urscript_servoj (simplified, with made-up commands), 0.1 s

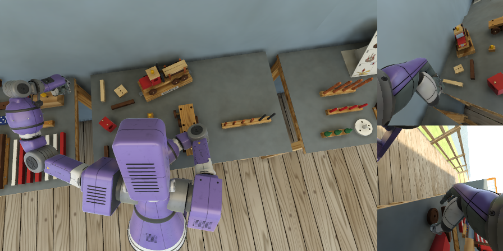R joints 88 -6 -106 125 35 -54 -15, 125 236 37, 34 46 -82, -81 59 0, 42, tips 15 8 124, 15 86 126, 6 43 74, -10 41 66. L joints 51 78 8 80 95 -90 -35, 444 520 238, 0 0 -100, -88 48 0, 0, tips 21 -44 80, 17 -48 125, 6 -44 75, -10 -40 66. Torso joints 428. Base. Camera 127 -119 1181, 24 4 -97, 15 -99 0
right: servoj([1.5322, -0.1109, -1.8506, 2.1823, 0.6102, -0.9365, -0.2684])
right: rq_move(144)
right: set_thumb([0.015, 0.008, 0.124])
right: set_index([0.015, 0.086, 0.126])
right: set_middle([0.006, 0.043, 0.074])
right: set_ring([-0.010, 0.041, 0.066])
left: servoj([0.8852, 1.3584, 0.1450, 1.3971, 1.6567, -1.5769, -0.6173])
left: rq_move(255)
left: set_thumb([0.021, -0.044, 0.080])
left: set_index([0.017, -0.048, 0.125])
left: set_middle([0.006, -0.044, 0.075])
left: set_ring([-0.010, -0.040, 0.066])
set_torso([0.428])
set_base([0.000, 0.000, 0.0000])

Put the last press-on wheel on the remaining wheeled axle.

right: servoj([1.4592, -0.0970, -1.8417, 2.1186, 0.6138, -0.9220, -0.3643])
right: set_index([0.015, 0.085, 0.126])
left: servoj([0.8838, 1.3575, 0.1453, 1.3973, 1.6560, -1.5763, -0.6178])
set_base([0.000, 0.000, -0.0001])
